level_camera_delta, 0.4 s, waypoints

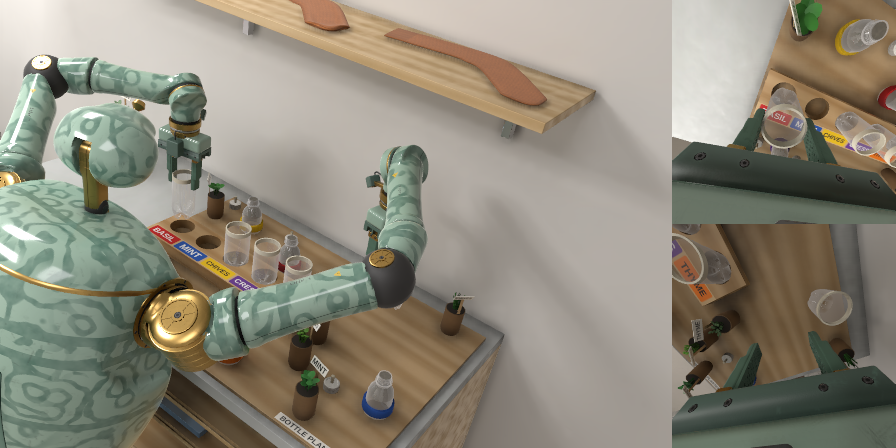R 210 748 1104, 0 100 0, 73 0 69, 66. L -239 760 1336, 1 100 0, 90 -1 -44, 52. Base. Camera 929, 8 52 85, 99 -15 0

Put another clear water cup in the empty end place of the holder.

R500500500 L501514498500500500498 B500500500
